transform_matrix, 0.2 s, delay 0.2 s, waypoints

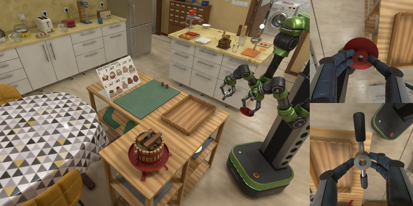R 460 -201 976, 0 0 -100, -71 71 0, 28, tips 0 -22 145, 12 24 146, -12 23 146. L 503 106 1067, 15 -3 -99, 50 -86 10, 28, tips 0 22 144, 12 -23 147, -12 -23 147. Base. Camera 1321 932 1844, -19 -78 -60, -98 22 2
right matrix: -0.706 -0.708 0.002 0.460 -0.708 0.706 0.002 -0.201 -0.003 0.000 -1.000 0.976; gripper: 0.028; thumb: 0.000 -0.022 0.145; index: 0.012 0.024 0.146; middle: -0.012 0.023 0.146
left matrix: 0.854 0.498 0.152 0.503 0.507 -0.861 -0.027 0.106 0.118 0.100 -0.988 1.067; gripper: 0.028; thumb: 0.000 0.022 0.144; index: 0.012 -0.023 0.147; middle: -0.012 -0.023 0.147
base: 0.000 0.000 0.000

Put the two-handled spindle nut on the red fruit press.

right matrix: -0.706 -0.708 0.001 0.460 -0.708 0.706 0.002 -0.201 -0.002 0.001 -1.000 0.977; gripper: 0.015; thumb: 0.000 0.002 0.135; index: 0.012 0.001 0.138; middle: -0.012 0.003 0.138
left matrix: 0.854 0.498 0.149 0.502 0.507 -0.862 -0.025 0.106 0.116 0.097 -0.988 1.069; gripper: 0.013; thumb: 0.000 -0.002 0.134; index: 0.012 0.000 0.138; middle: -0.012 0.000 0.138
base: 0.032 0.042 -0.064
